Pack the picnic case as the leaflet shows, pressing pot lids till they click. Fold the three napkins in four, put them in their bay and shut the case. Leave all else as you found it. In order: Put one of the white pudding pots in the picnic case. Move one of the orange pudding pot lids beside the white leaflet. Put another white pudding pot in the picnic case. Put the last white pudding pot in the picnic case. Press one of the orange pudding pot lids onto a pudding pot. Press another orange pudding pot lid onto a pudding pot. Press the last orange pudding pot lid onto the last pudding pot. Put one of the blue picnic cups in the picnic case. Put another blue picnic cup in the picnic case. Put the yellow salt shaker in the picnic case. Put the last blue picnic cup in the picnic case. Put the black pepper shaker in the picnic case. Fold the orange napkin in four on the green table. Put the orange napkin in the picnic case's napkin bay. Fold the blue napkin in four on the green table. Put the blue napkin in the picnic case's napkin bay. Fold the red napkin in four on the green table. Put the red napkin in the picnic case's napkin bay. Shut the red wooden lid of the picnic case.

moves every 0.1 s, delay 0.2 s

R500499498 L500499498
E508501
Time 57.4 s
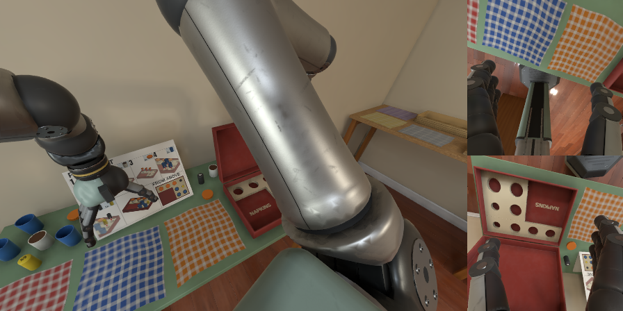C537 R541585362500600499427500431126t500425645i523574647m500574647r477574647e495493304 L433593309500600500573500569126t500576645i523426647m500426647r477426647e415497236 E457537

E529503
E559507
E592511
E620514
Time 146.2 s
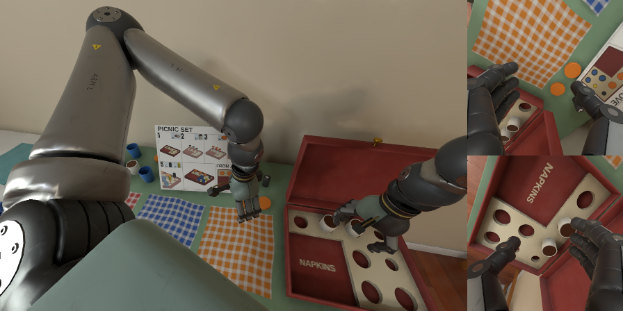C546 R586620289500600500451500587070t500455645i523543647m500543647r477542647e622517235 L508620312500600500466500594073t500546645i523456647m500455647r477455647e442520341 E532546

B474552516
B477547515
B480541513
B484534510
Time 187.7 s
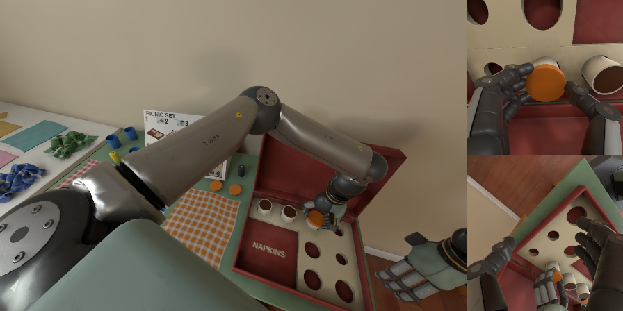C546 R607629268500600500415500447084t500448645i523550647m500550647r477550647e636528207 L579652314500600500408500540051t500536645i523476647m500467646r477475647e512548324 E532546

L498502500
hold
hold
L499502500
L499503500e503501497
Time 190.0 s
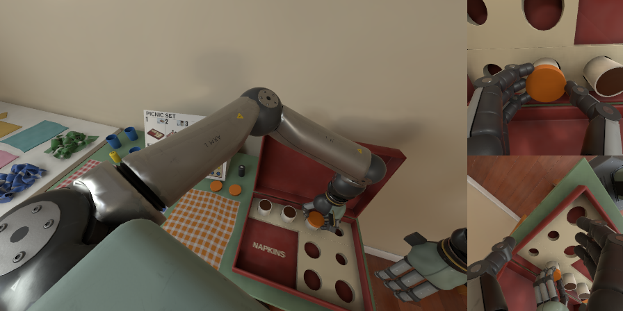C546 R607629268500600500415500447084t500448645i523550647m500550647r477550647e636528207 L579653314500600500408500540051t500536645i523476647m500467646r477475647e513547324 E532546

hold
L498499499
hold
hold
L499497500
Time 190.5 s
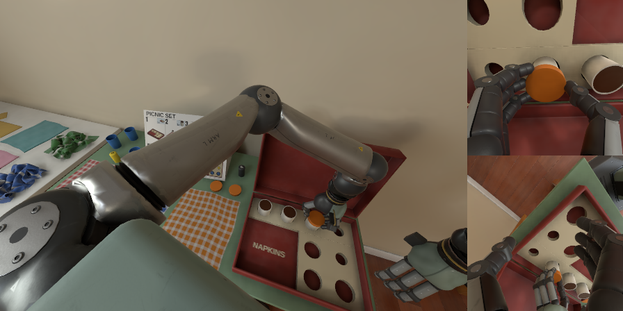C546 R607629268500600500415500447084t500448645i523550647m500550647r477550647e636528207 L579651314500600500408500540051t500536645i523476647m500467646r477475647e512547324 E532546

L499495500
L499494500
L498495499
hold
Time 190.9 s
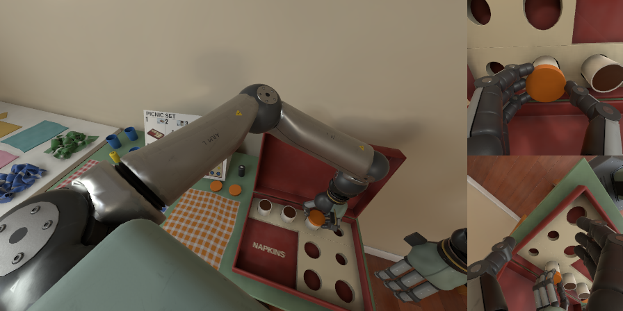C546 R607629268500600500415500447084t500448645i523550647m500550647r477550647e636528207 L579650314500600500408500540051t500536645i523476647m500467646r477475647e512546324 E532546

hold
hold
L499502500t500466488i500517495m500518496r500519494
L499505500t500465487i500518494m500519495r500520493
L498506499t500464487
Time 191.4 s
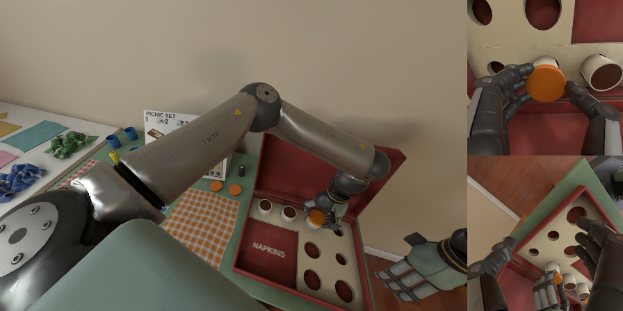C546 R607629268500600500415500447084t500448645i523550647m500550647r477550647e637528207 L579650314500600500408500540051t500536645i523476647m500467646r477475647e512546324 E532546

L498506499
L498505500
L499504500
L499503499
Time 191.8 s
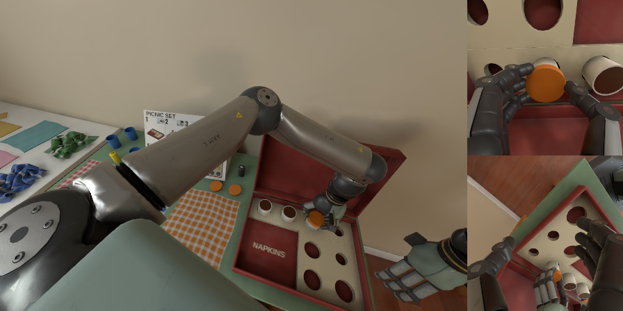C546 R607629268500600500415500447084t500448645i523550647m500550647r477550647e636528207 L579653314500600500408500540051t500535644i523476647m500467646r477475647e513548324 E532546

L498504499
L498505499
L498507499
L498508499
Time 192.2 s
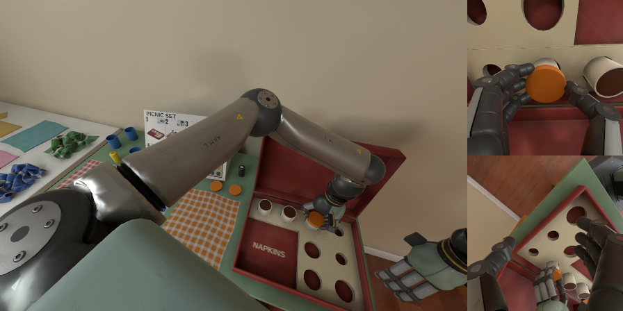C546 R607629268500600500415500447084t500448645i523550647m500550647r477550647e637528207 L579653314500600500408500540050t500535644i523477646m500467646r477476646e513549324 E532546

L498509499
hold
hold
L497509500
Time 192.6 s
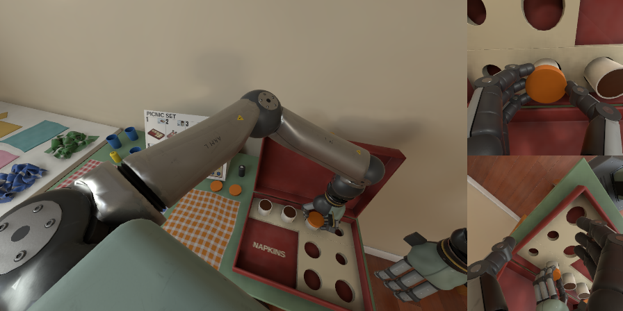C546 R607629268500600500415500447084t500448645i523550647m500550647r477550647e637529208 L579654314500600500408500540050t500536644i523477646m500468646r477476646e513549325 E532546

L497510500
L497511499
L497512499
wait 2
L497510499
L497508499
L497506500
L497505500
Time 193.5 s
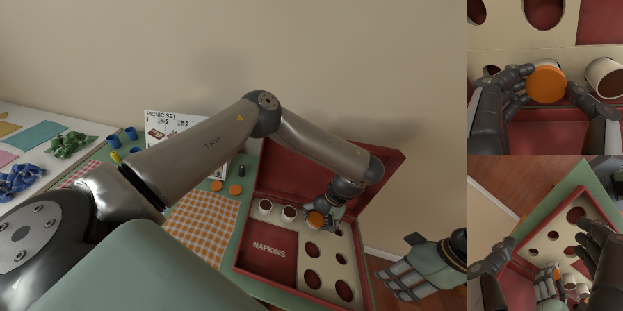C546 R607629268500600500415500447084t500448645i523550647m500550647r477550647e637529208 L580654314500600500408500540050t500536644i523477646m500468645r477477646e513549325 E532546

L497503499
L498501500
L498499500
L498498500
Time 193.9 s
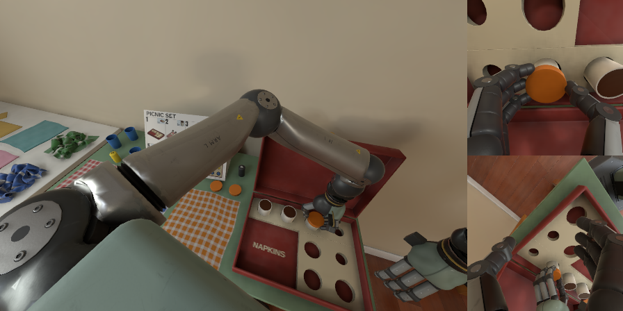C546 R607629268500600500415500447084t500448645i523550647m500550647r477550647e637528207 L579654314500600500408500540050t500536644i523477646m500468646r477476646e513549324 E532546

L498498500i500518494m500518496
hold
hold
L498498499
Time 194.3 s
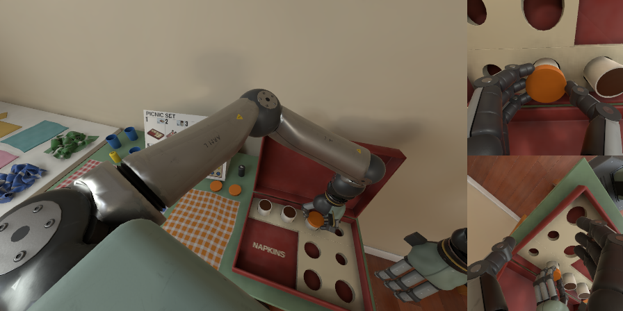C546 R607629268500600500415500447084t500448645i523550647m500550647r477550647e636528207 L579653314500600500408500540051t500536644i523477646m500467646r477476646e513549324 E532546

hold
L499497500
hold
L499498499
hold
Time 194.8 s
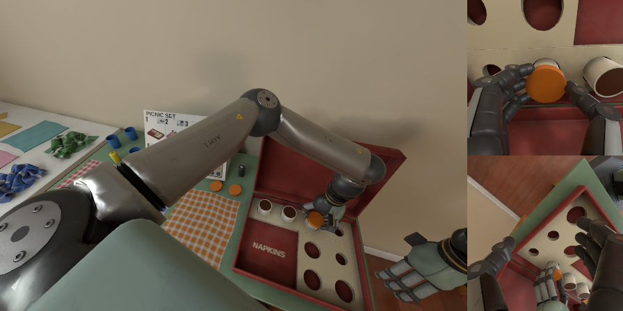C546 R607629268500600500415500447084t500448645i523550647m500550647r477550647e636528207 L579653314500600500408500540051t500536644i523477646m500467646r477476646e513548324 E532546

hold
hold
L498497500
L498496500
L498496500
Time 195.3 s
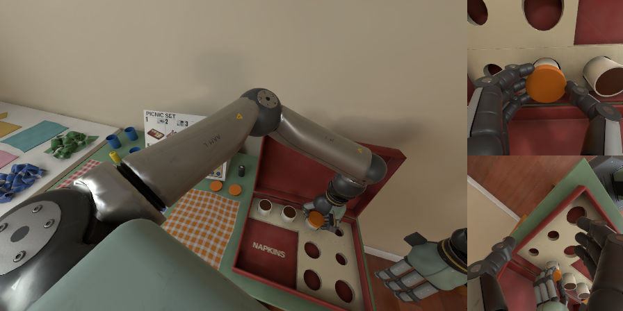C546 R607629268500600500415500447084t500448645i523550647m500550647r477550647e636528207 L579652314500600500408500540051t500536644i523477646m500467646r477476646e513548324 E532546

L499496499
L499495499
L499495499
hold
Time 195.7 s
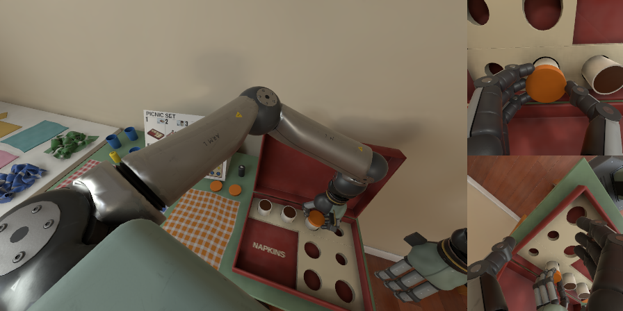C546 R607629268500600500415500447084t500448645i523550647m500550647r477550647e636528207 L579651313500600500408500540051t500536644i523477646m500467646r477476646e512547324 E532546

hold
hold
L498501500
L498503500
L498504500e503501497
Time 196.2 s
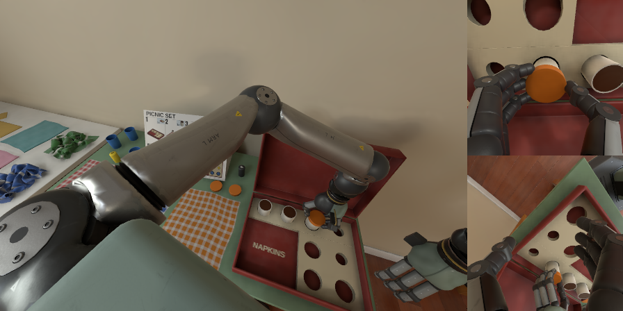C546 R607629268500600500415500447084t500448645i523550647m500550647r477550647e636528207 L579651314500600500408500540051t500536644i523477646m500467646r477476646e512547324 E532546

L499504499
L499504499
L498504500
hold
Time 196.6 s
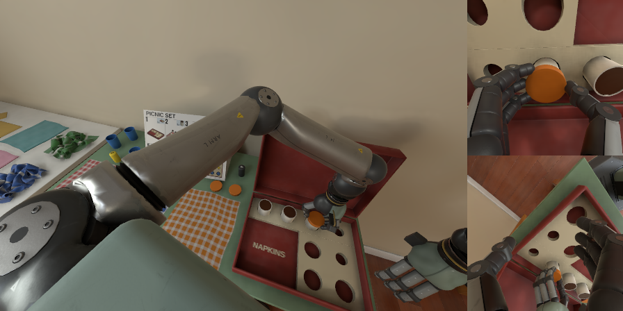C546 R607629268500600500415500447084t500448645i523550647m500550647r477550647e636528207 L579653314500600500408500540051t500536644i523477646m500467646r477476646e513548324 E532546

hold
hold
Lt500481496i500510498m500509499r500510498
Lt500501500i500501500m500501500r500501500
Li500499500m500499500r500499500
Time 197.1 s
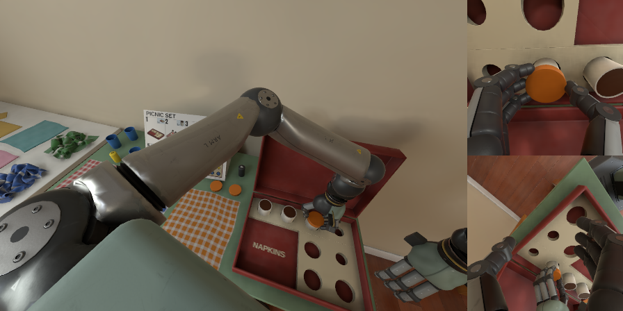C546 R607629268500600500415500447084t500448645i523550647m500550647r477550647e637528207 L579653314500600500408500540051t500536644i523477646m500467646r477476646e513548324 E532546

L498501499
Lt500499500i500499500m500499500r500499500
Lt500500499i500499500m500499500r500499500
Lt500504500i500495500m500495500r500495500
Lt500509500i500486500m500491500r500486500
Lt500510500i500481500m500491500r500480499
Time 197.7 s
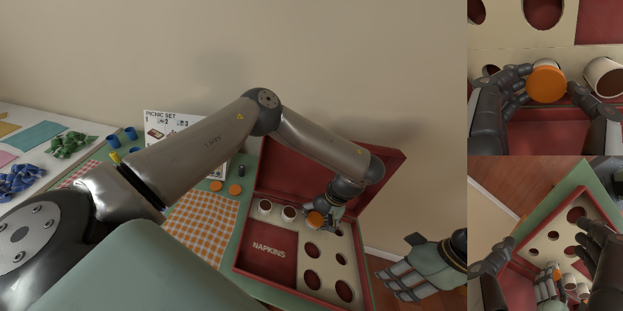C546 R607629268500600500415500447084t500448645i523550647m500550647r477550647e636528207 L579654314500600500408500540059t500540644i523473646m500464646r477472647e513548324 E532546

Lt500506500i500487500m500495500r500486499
Lt500501500r500494500
Lt500498500i500499500m500501500r500500501
Lt500497500
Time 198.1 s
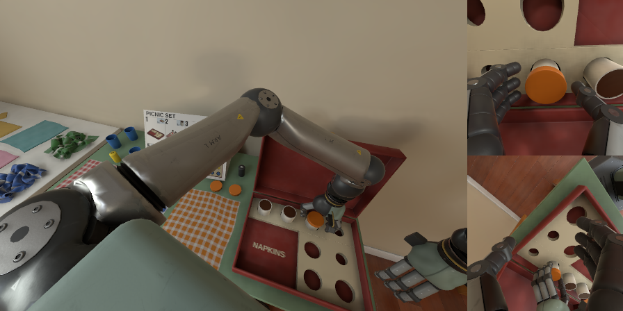C546 R607629268500600500415500447084t500448645i523550647m500550647r477550647e636528207 L579654314500600500408500540071t500546644i523458646m500457646r477457647e513548324 E532546

Lr500502500
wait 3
L499492500t500501500i500498500m500498500r500498500
L498485500
L495479500
L491476500
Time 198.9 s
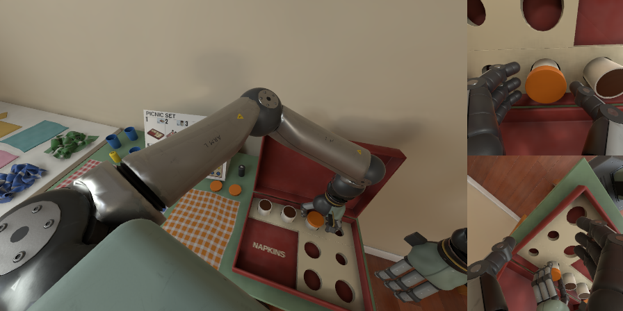C546 R607629268500600500415500447084t500448645i523550647m500550647r477550647e636528207 L579652314500600500408500540069t500544644i523457646m500457646r477458646e512546324 E532546

L482478501
L472482503
L463487504e470487520
L458490504e467488520
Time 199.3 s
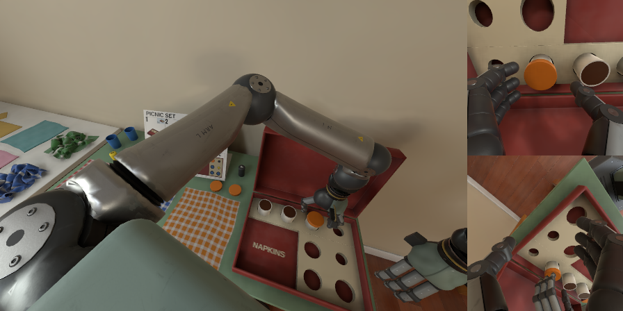C546 R607629268500600500415500447084t500448645i523550647m500550647r477550647e636528207 L573643314500600500408500540071t500545644i523456646m500456646r477457646e505540330 E532546

L455492505e466492519
L455493506e464494518
L454496509e461495517
L452498512e458497516
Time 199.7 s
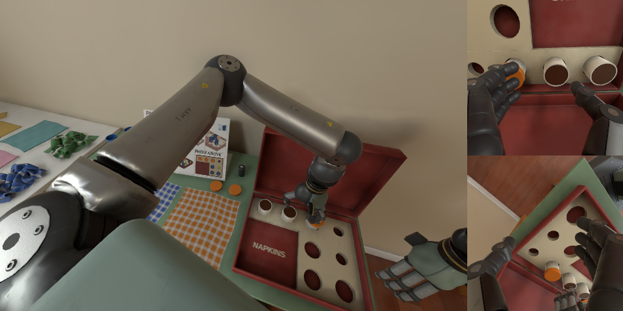C546 R607629268500600500415500447084t500448645i523550647m500550647r477550647e637528207 L556638316500600501408500540071t500545644i523456646m500456646r477457646e489536338 E532546

L451500514e456498514
L450501515e454499512
L451501515e454499509
L452500515e453500506
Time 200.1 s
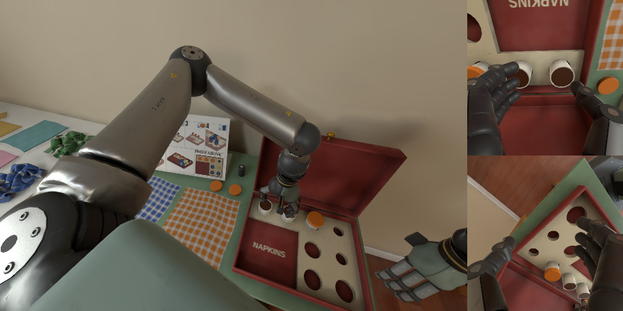C546 R607629268500600500415500447084t500448645i523550647m500550647r477550647e637528207 L532638323500600500408500540071t500545644i523456646m500456646r477457646e469534344 E532546

L453501516e451502504
L455502518e453503501
L463505522e461504499
L473508527e473505498
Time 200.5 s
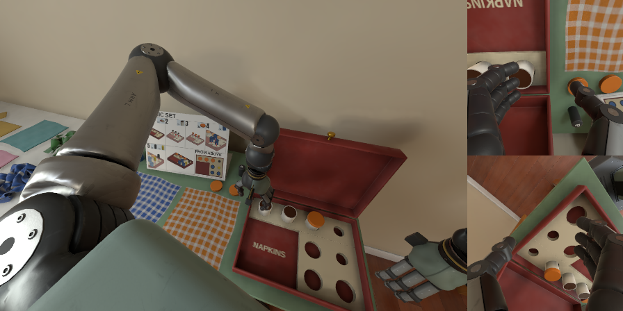C546 R607629268500600500415500447084t500448645i523550647m500550647r477550647e637528207 L514639329500600500408500540071t500545644i523456646m500456646r477457646e447535346 E532546

L483511532
L489512533
L493514529
L496515524500500500500
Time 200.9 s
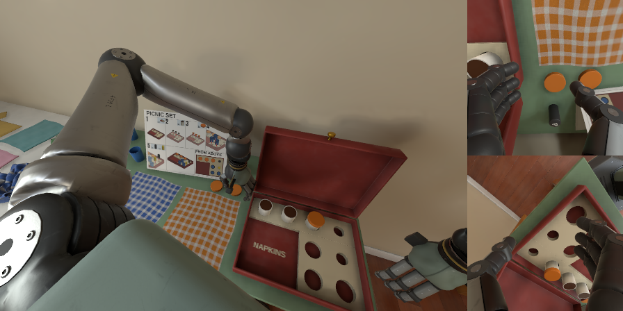C546 R607629268500600500415500447084t500448645i523550647m500550647r477550647e637528207 L504643342500600500408500540071t500545644i523456646m500456646r477457646e438538345 E532546

L498515519
L499515514
L501513509
L502511505
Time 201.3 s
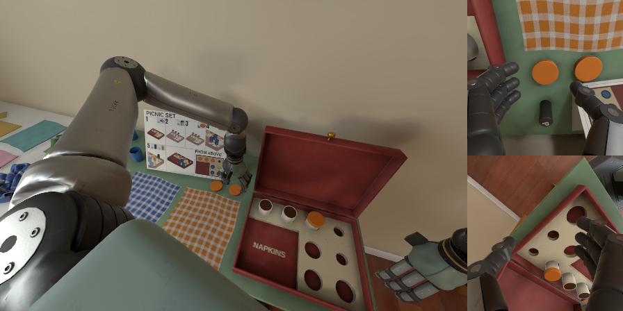C546 R607629268500600500415500447084t500448645i523550647m500550647r477550647e637528207 L502650352500600500408500540071t500545644i523456646m500456646r477457646e439542346 E532546

L501506502
hold
hold
hold
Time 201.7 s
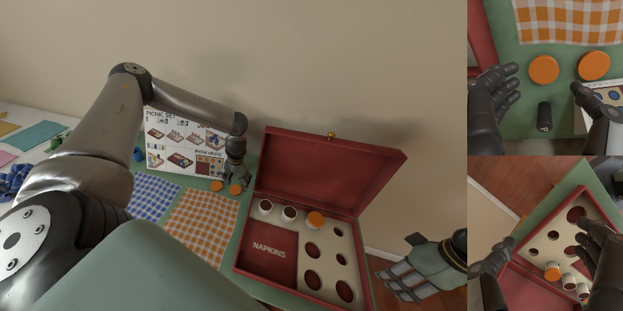C546 R607629268500600500415500447084t500448645i523550647m500550647r477550647e637528206 L503654355500600500408500540071t500545644i523456646m500456646r477457646e440544346 E532546

hold
hold
L501499499
hold
hold
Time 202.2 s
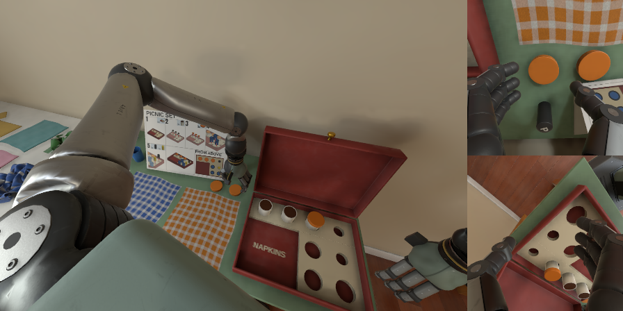C546 R607629268500600500415500447084t500448645i523550647m500550647r477550647e637528207 L503654355500600500408500540071t500545644i523456646m500456646r477457646e440543346 E532546

hold
L500506499
L500513499e507506502
L500515500
L500514500
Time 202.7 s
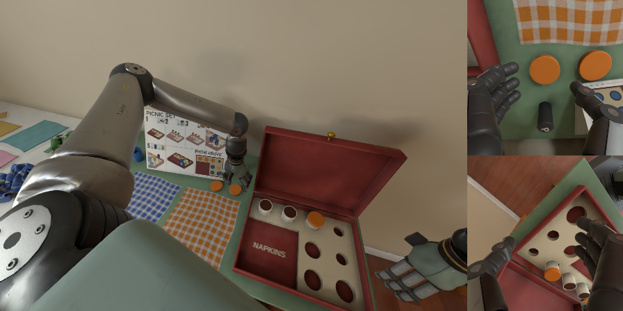C546 R607629268500600500415500447084t500448645i523550647m500550647r477550647e637528207 L504656354500600500408500540071t500545644i523456646m500456646r477457646e441545347 E532546

L499514499e501516501
L499513499e499516501
L499511499e500512501
L500509499e503507501
